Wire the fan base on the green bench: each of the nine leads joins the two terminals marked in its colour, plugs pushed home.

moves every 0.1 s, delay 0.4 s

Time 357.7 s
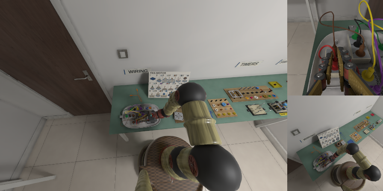C556 R488716325415551491489500599011e548579305

R500502500
R500500500
R500498500
R500496500
hold
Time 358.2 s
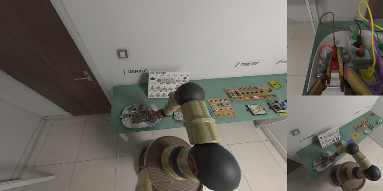C556 R487716325414550491489500599011e547580306

R501496500
hold
hold
R501497500500500501510
R501498500
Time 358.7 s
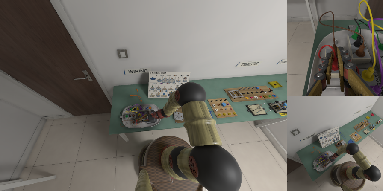C556 R488716324415552491489500599011e547579304

hold
hold
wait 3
R501497498
R501490498
R501481499
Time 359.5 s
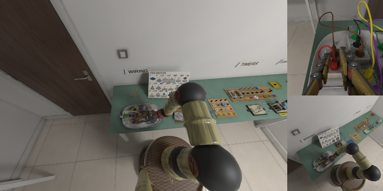C556 R488716325415551491489500599021e548579304

R503471500
R506464500501499499500
R518460504501495497500
R530458508501490494500
R540455513501487493500
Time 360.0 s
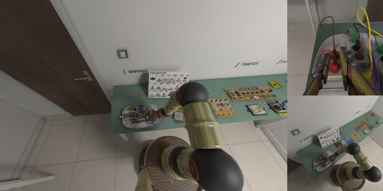C556 R488711324415551491489500599021e548576302

R544453514501486492500
R546452514501485491500
R547452514502485490500
R549455517503485490500
R551460521504484491500
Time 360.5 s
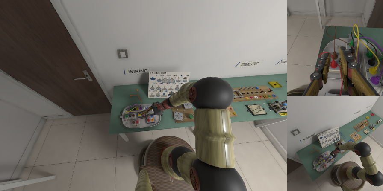C556 R501690329421559482477499597021e551559292

R554467525504484491500
R555474529504484491500
R556482532505484491500
R557488534506484492500
R557493535506485492500
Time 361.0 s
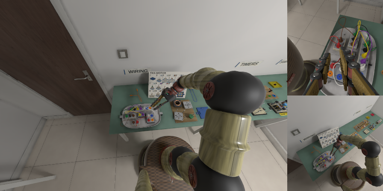C556 R525668339438572468452499588021e554547285

R556497536506486492500
R555499537507486493500
R556500537507485493500
R556500537507485493500
R555500537508486494500
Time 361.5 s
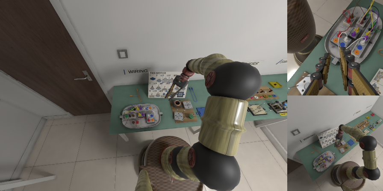C556 R554661356459583461431499572021e559548294

R555500538509486494500
R555502538509486494500e517522526
R554505539509485494500e518525526
R552509540509485495500e519527527
R550512542510485496500e520528528
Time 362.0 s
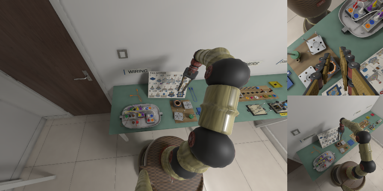C556 R582661376477590464415499553021e567555307

R549516542510485496500e521531528
R546520543510486496500e520535528
R544522544510486497500e521539529
R542524545511485497500
R542525545511485498500
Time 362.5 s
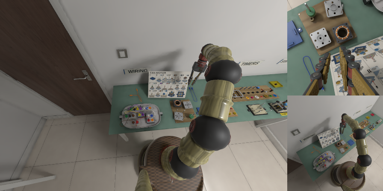C556 R609664397491596475404499529021e576565319

R540525542510487498500
R536523538509488499500
R529520531508490499500
R521518522507492499500
R510515512
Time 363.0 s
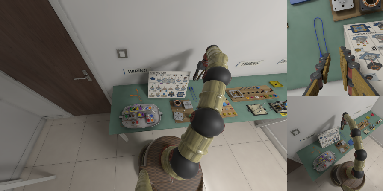C556 R631676420498599490400499504021e587583332

R502512504
R499507499
R498502498501499500500
R499499498
hold
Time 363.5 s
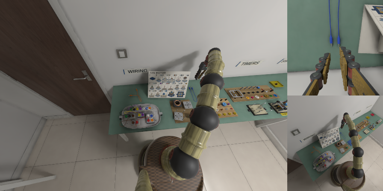C556 R642686432499600499400499491021e594601339

hold
hold
R497498498
R496498498
hold
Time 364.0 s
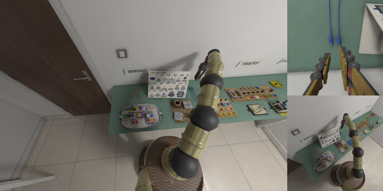C556 R643688433499600500400499490021e595602339

hold
hold
R498504497e501506505
R497513495e501506504
R495526494e500511505
R494539492500501499500
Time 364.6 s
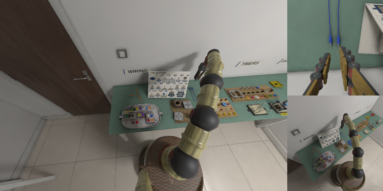C556 R642688433499600500400499491021e595602339

R493547491
R494548491
R494546491
R495540493
R496532495
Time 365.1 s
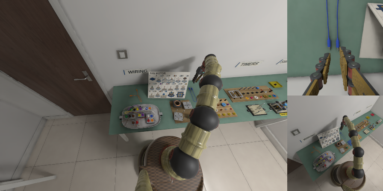C556 R641700431500600499400499491021e594604340

R497525497
R499517498
R499510499
R499504499
hold
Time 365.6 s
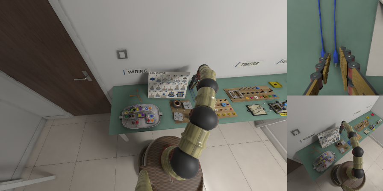C556 R639723427500600499400500491021e594613340

hold
hold
hold
hold
R500497499
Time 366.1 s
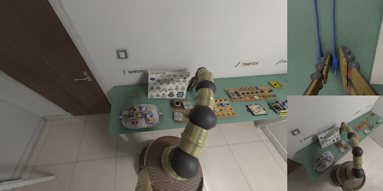C556 R638730427500600500400500491021e595616341

hold
hold
hold
R498497498500500500489
hold
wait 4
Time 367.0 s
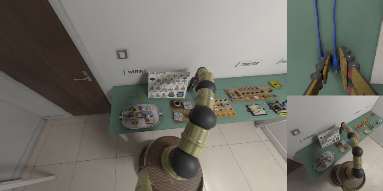C556 R639729427500600500400500491021e595616341

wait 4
R499495499
R499490499
R499482499
R499476498e499496499
R499475498e499497499
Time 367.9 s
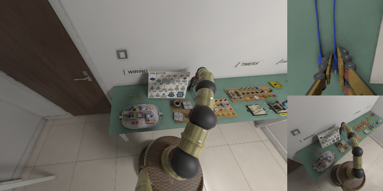C556 R639729427500600500400500491012e595616341

R499481498e500500501
R499488499e501504503
Re500508502
hold
hold
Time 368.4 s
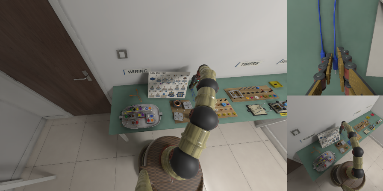C556 R639721427500600500400500491012e594611340

hold
R498489497
R498478497
R498458497
R498442497
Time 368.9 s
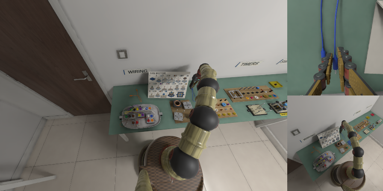C556 R639719428500600500400500491012e594610339

R501428501500501500500
R503425504500503500500
R506424506500508500500
R506424504500513500500
R508424502500518500500
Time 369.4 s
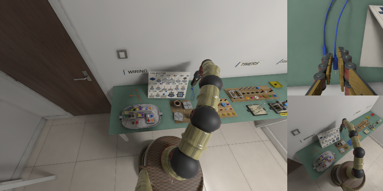C556 R638704427500600500400500491012e593600337

R508423499500521500500
R505424492500524500500
R500425484500526500500
R495424475500526500500
R491424470500526501500
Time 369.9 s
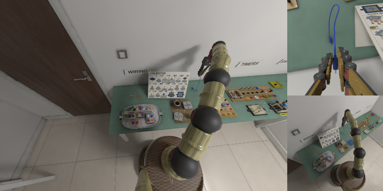C556 R642666430501600501400501509011e593589335

R489426468500526501500
R488432469499526501500
R483448468499525500500
R476466467499525500500e481460473
R466481465499524500500e473453465
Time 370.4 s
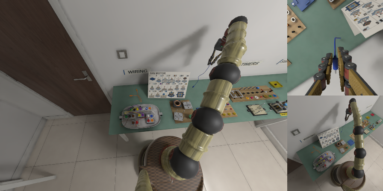C556 R642628422501600501414500551012e592576330

R459491465500523500500e471457463
R453498465500524501500e469463462
R449499465500525501500e468469462
R445498464500525501500e467472461
R442498461499525501500e468476459
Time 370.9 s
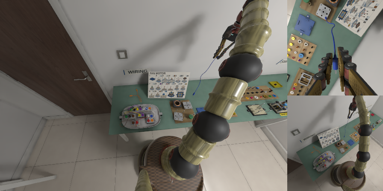C556 R632605407501600500445501584012e583555314

R442497461499526501500e470479459
R445497462500526501500
R451499465500525501500
R458500469499524501500
R464507474499521501500
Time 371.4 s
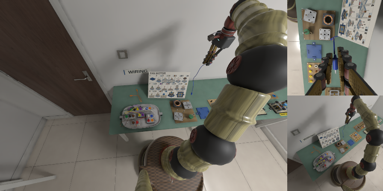C556 R606605389501600500486500599012e565536290

R467516478499517501500
R471531481500511501500
R476543484500506501500
R484555488500503501500
R491560494
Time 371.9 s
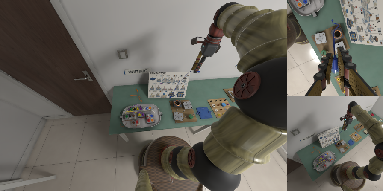C556 R583606372501600500530500596012e554529271

R494561496501500503500
R492559496502500505500
R481553491505500511500
R468546485508500517500
R458539480511500522500
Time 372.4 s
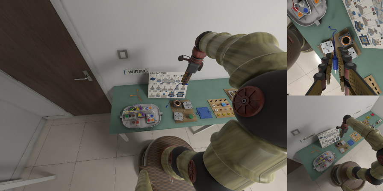C556 R572630365501600499541500591012e552530267

R454536479512500524500
R454536481512500525500
R454538482512500525500
R455540483512500524500
R456541483512500524500
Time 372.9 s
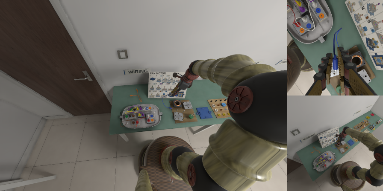C556 R559658359478597508541501591012e553533267

R457542482512500524500
R459543483512500523500
R464542485510500520500
R470540488509500517500
R480536493507500511500
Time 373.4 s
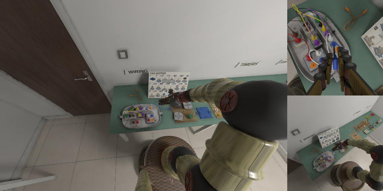C556 R535679350441576525540501591012e556542273

R491532496504501505500
R498524499
R500517499501500501500
R500509500
R501503500
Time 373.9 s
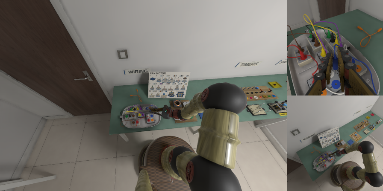C556 R517701342420549534540501592012e563566292

hold
hold
hold
hold
hold
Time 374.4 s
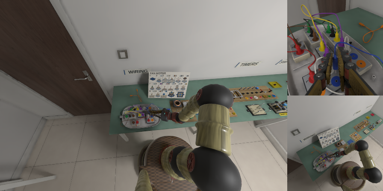C556 R516710342419547535540501592012e566575298

R501499500
hold
hold
R501499499
hold
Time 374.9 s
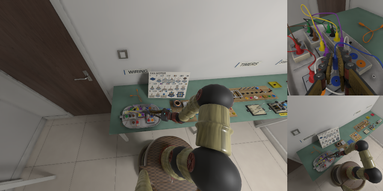C556 R516710342419547535540500592012e566574298

R501499499
R505503497
R509509495
R507510496
R501507499
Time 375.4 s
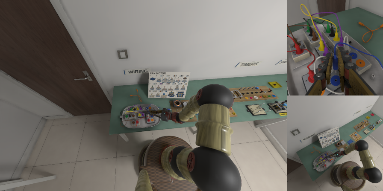C556 R517710342419547535540500592012e566575298

R497505500
R497504500
R499503499
R500503499
R501502498
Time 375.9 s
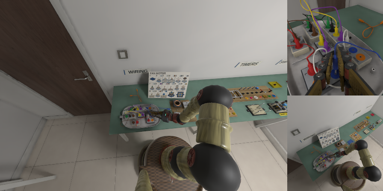C556 R519714341419547535540501592012e568578300

R503501497
R506500496
R509499495
R510499494
R509500495
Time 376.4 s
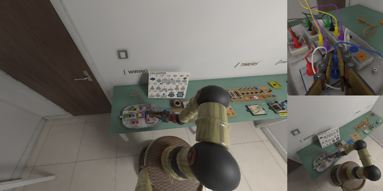C556 R518716342419547535540500592012e568580301

R506500496
hold
hold
hold
R500500499500500499494
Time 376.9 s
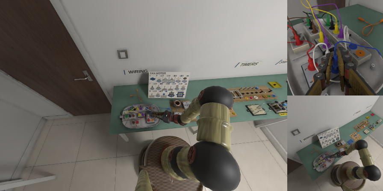C556 R521715340419546535540500592012e571580300

R500500499500500499494
R500500499499500499494
hold
hold
hold
hold
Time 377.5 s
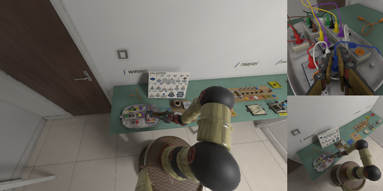C556 R522715340419547535540500592012e571579300

hold
hold
hold
hold
hold
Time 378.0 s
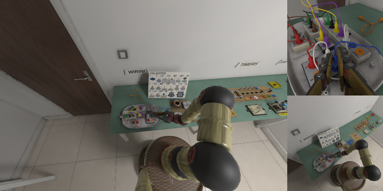C556 R522715340419547535540501592011e571579300

R500501498
R500505499
R500509499
R501510499
R501510499
hold
R500506499
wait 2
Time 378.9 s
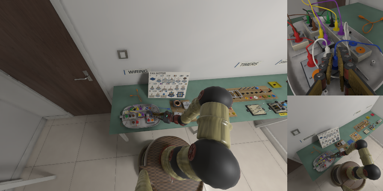C556 R522718340419546535540501592011e572582302

R500503499
R500501499
R500499499
R501497499
R501497499
hold
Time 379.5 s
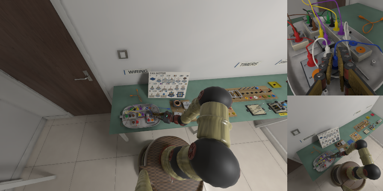C556 R522718341418546535540501592011e572582303

hold
R501498499501500500510
R501499499
hold
hold
hold
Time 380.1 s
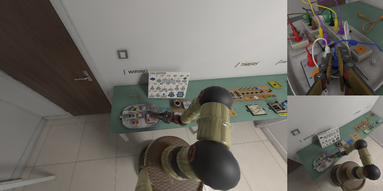C556 R522718340419548535540501592011e572581301

hold
hold
R500497499
R500491499
R500482499
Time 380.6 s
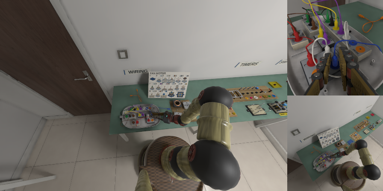C556 R522718340419548535540500592021e572581301

R500473499
R501467500499499499500
R506467504497494493500
R512469508495489487500
R517471513494484482500
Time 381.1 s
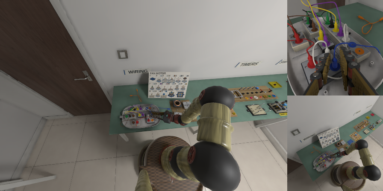C556 R522714340419548535540500592021e571578299

R521472515494481478500e481465488
R526476518495479475500
R530481520497479473500
R532488521498480473500
R533492522500480473500
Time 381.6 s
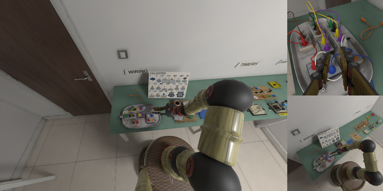C556 R527699343425562522528500596021e564559291

R533493521502480473500
R533491520504480474500
R529489518506482477500
R525489514506484480500
R519493510505488485500
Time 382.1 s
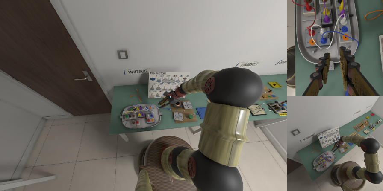C556 R542691353458591497492500600021e557548289

R513498507504491489500
R507505503
R503508501501498497500
R502506499
hold
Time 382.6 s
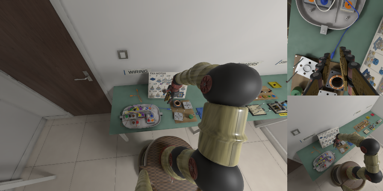C556 R555687362495600498463499593021e552544288

R501499498
hold
hold
hold
R501504500500503500500
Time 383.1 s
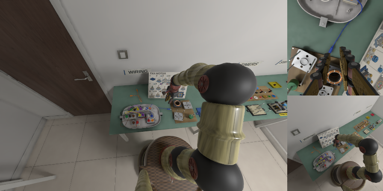C556 R557690363501600500459500591021e551545289

R503512500500507501500
R506525499500512501500
R509536500500517500500
R511546500500522500500
R511550500501524500500
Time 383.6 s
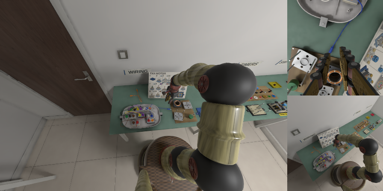C556 R557691363501600500460500592021e552546290

R510548499501522500500
R509541499501518500500
R505533499501512500500
R502527499
R501520499
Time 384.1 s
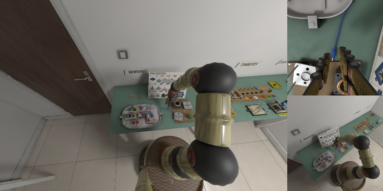C556 R561711363500600499491501600021e555556303

R501513500501500500500
R500505499
R500501498
hold
hold
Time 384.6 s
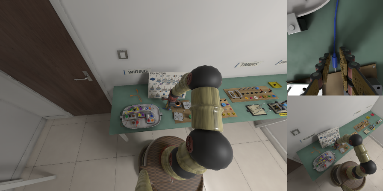C556 R564728363500600500509500600021e557567313

R500500499500500500489
hold
hold
hold
hold
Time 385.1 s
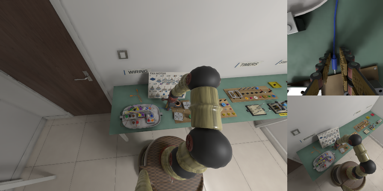C556 R564730364500600500509500600021e557568314

hold
hold
hold
hold
hold
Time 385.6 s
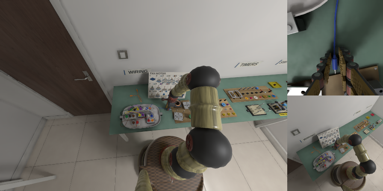C556 R564730364500600500509500600013e557568314

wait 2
R501496499
R501491499
R500483499
R500476499
R500475499
R500481499
R500490499
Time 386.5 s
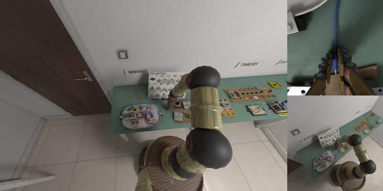C556 R564729363500600500509500600011e557567313

hold
hold
hold
hold
R498491498500500501500
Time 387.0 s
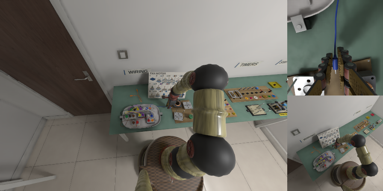C556 R564720364500600501509500600011e556561308

R494482498500500502500
R489468498501500503500
R483456497500500504500
R476447496500499507500
R470445496500499509500
